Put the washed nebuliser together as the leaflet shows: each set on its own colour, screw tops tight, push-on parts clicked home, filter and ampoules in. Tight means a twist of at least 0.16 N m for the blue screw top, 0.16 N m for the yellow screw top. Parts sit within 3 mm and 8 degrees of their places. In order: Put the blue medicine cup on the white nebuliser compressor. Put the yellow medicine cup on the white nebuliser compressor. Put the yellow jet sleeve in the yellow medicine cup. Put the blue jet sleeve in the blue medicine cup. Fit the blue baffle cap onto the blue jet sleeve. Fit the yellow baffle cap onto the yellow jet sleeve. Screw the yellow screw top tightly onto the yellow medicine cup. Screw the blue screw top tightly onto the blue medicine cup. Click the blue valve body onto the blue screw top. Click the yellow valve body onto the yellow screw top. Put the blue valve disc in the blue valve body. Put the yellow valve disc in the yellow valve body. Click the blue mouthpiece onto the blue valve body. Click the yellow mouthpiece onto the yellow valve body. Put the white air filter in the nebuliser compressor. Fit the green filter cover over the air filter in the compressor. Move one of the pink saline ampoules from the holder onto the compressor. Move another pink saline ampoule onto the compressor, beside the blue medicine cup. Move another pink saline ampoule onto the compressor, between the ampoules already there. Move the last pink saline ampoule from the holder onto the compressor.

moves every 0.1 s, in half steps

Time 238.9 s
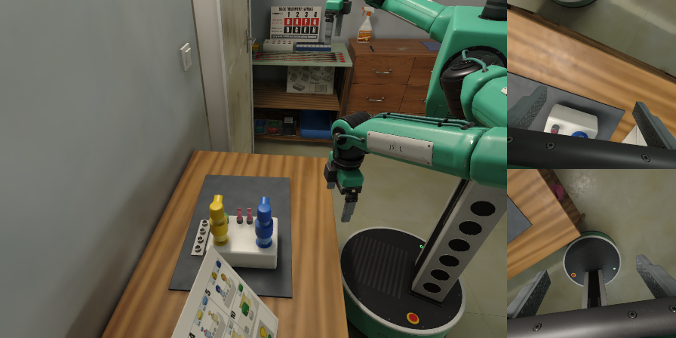C539 R567580533500600500549500587110e626553600 L549644388499600500510500400110e598559314

L507498491
hold
hold
hold
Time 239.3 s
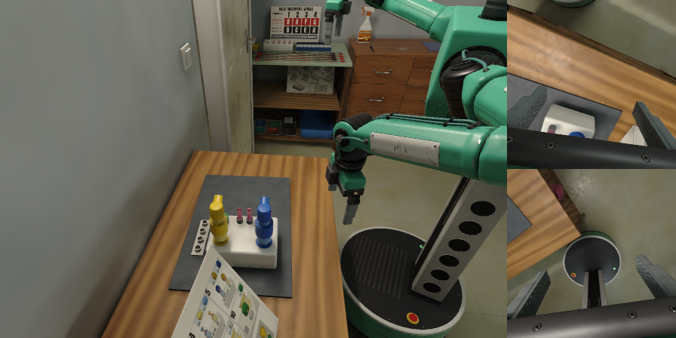C539 R567580533500600500549500587110e626553600 L550644386500600500510500400110e599558314

L502498502
hold
hold
hold
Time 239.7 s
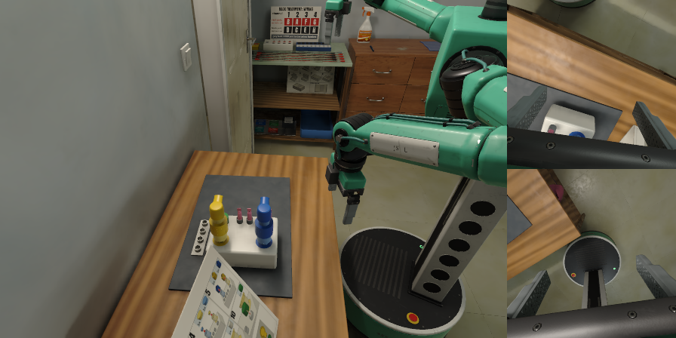C539 R567580533500600500549500587110e626553600 L550644386500600500510500400110e599558314

hold
hold
hold
hold
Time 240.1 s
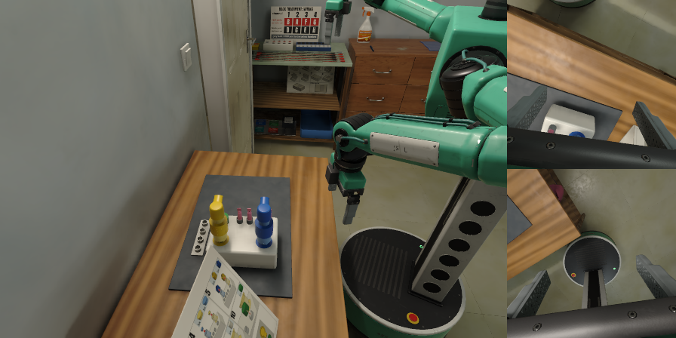C539 R567580533500600500549500587110e626553600 L550644386500600500510500400110e599558314

done
